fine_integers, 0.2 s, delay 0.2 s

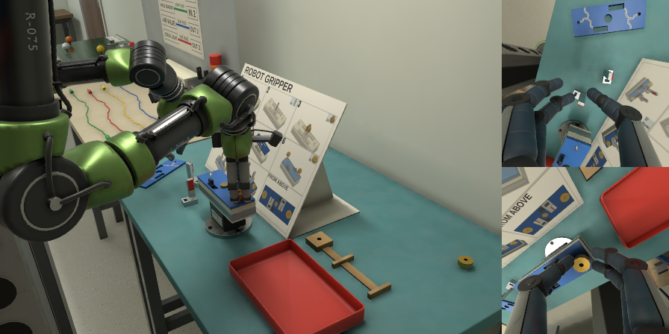R 326 -33 120, 0 0 -100, -37 -93 0, 23, tips 0 -24 146, 12 16 146, -12 16 146. L 252 230 123, -12 10 -99, 90 44 -6, 25, tips 0 11 146, 12 -40 147, -12 -23 147. Base. Camera 88 -821 584, 28 85 -45, 93 -35 -7
32558,-3321,11981,30849,-5859,-72,2331,0,-2419,14607,1151,1635,14615,-1151,1609,14604,25213,22965,12255,-15885,-25306,-359,2550,0,1098,14570,1152,-4050,14693,-1152,-2275,14676,0,0,0

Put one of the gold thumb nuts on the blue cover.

32826,-7582,11821,30874,-5756,-51,3019,0,-2419,14507,1152,2335,14615,-1151,2309,14604,25284,22884,12258,-15882,-25305,-375,2537,0,1146,14614,1151,-4061,14688,-1152,-2205,14743,5,-5,-1
